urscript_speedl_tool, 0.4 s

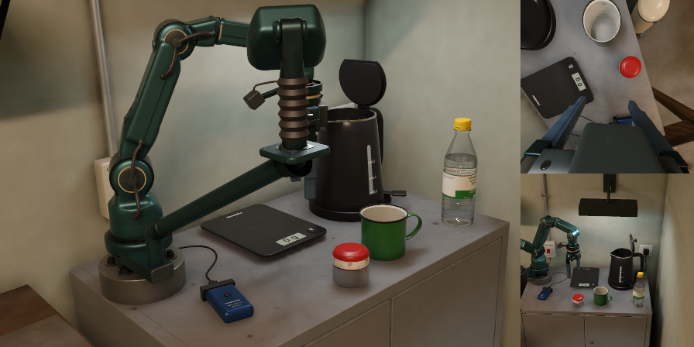R 55 360 1022, -1 100 1, 21 1 -98, 80. Camera 1426, -1 32 95, 100 5 0

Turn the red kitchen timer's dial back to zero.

speedl(in_tool([0.104, 0.083, 0.116, -0.01, -0.01, 0.68]), a=5)
rq_move(0)
